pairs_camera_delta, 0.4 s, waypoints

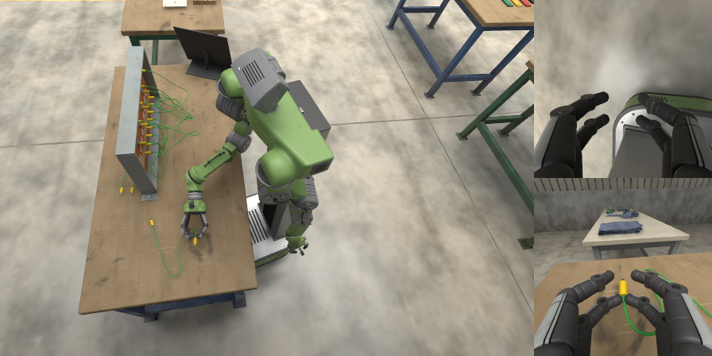R -301 242 1200, 3 98 -17, -100 2 -10, 22, tips 18 -19 147, 18 19 146, -18 9 143, -18 -9 143. L 192 420 1742, 22 48 85, -90 43 -1, 40, tips 18 28 147, 18 -28 147, -18 -28 147, -18 28 147. Base. Camera 2112, 8 -49 -87

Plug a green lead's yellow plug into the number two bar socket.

R: position x=-61 y=-55 z=+10 rotation rx=-2.6 ry=+13.1 rz=+23.6 thumb thumb_x=+0 thumb_y=+0 thumb_z=+0 index index_x=+0 index_y=-1 index_z=+0 middle middle_x=+0 middle_y=-16 middle_z=-8 ring ring_x=+0 ring_y=+15 ring_z=-8 | L: position x=+0 y=+0 z=+0 grip=+1 thumb thumb_x=+0 thumb_y=+0 thumb_z=+0 index index_x=+0 index_y=+0 index_z=+0 middle middle_x=+0 middle_y=+0 middle_z=+0 ring ring_x=+0 ring_y=+0 ring_z=+0 | base forward=+0 left=+0 turn_left=+0.0
